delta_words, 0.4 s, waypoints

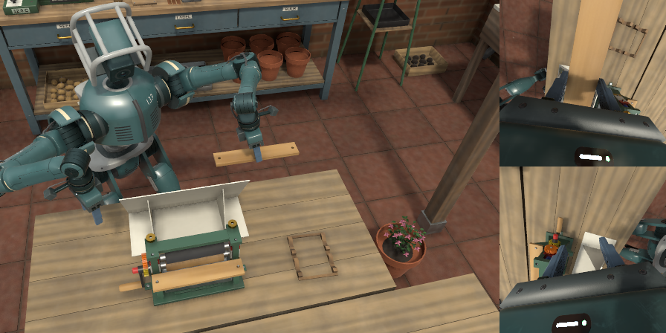R -404 1056 792, -1 100 0, -69 -1 73, 60. L 72 1040 1049, 22 98 1, 24 -4 -97, 53. Base. Camera 1372, 4 73 69, 100 -5 0

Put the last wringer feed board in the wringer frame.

R down 1 tipaway 0 L left 110 near 102 tipnear 2 close 10 B500500500
